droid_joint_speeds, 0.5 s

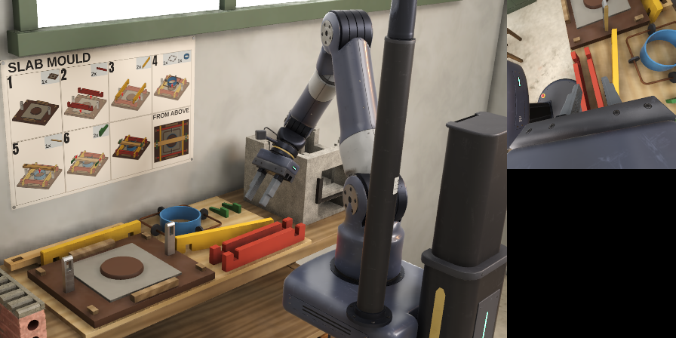R joints 24 36 102 -140 -67 -138, 421 -17 149, 1 64 -77, 100 -2 0, 40. Torso joints 460. Base. Camera -774 1233 879, 65 -67 -35, -71 -71 4

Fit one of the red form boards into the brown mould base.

[-0.06, 0.17, 0.06, 0.11, 0.20, -0.14, 0.64, 0.000, 0.000, 0.000, 0.000]
